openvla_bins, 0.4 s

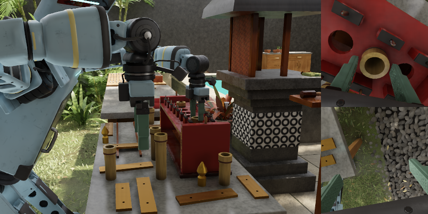R -42 60 673, 1 98 21, 14 21 -97, 110. L 147 37 1260, 1 98 21, 39 19 -90, 53. Base. Camera 506, -1 -98 -22

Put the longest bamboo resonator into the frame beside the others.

128 128 128 128 128 128 255 113 99 106 128 122 126 123 128 128 128
